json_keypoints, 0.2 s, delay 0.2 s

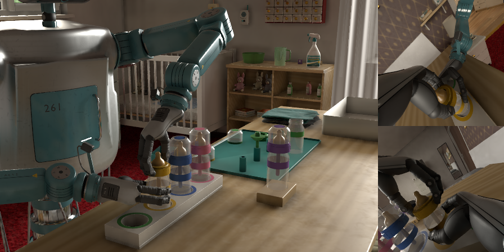R 478 43 875, 6 96 -26, 100 -6 0, 48, tips 15 14 124, 21 77 125, 4 77 125. L 475 42 933, 0 1 -100, -29 96 0, 50, tips 15 -11 125, 21 -76 125, 4 -77 125. Base. Camera 1260 -578 1291, -71 66 -25, 68 73 -1
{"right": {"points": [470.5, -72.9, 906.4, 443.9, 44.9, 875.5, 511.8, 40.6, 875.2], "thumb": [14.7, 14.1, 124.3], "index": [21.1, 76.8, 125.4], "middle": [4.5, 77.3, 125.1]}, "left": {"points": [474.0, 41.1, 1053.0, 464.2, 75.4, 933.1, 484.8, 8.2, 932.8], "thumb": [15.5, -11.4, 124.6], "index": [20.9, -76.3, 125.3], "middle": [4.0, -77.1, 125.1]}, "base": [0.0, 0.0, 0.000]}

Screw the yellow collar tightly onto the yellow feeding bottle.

{"right": {"points": [470.7, -73.0, 905.9, 451.4, 44.4, 875.2, 504.3, 41.1, 875.0], "thumb": [17.4, 55.1, 111.3], "index": [20.2, 49.1, 117.5], "middle": [4.3, 61.5, 120.5]}, "left": {"points": [473.4, 43.2, 1050.9, 483.0, 69.7, 931.0, 464.2, 17.6, 930.8], "thumb": [16.6, -42.7, 118.5], "index": [20.1, -56.5, 121.1], "middle": [4.7, -66.2, 122.2]}}
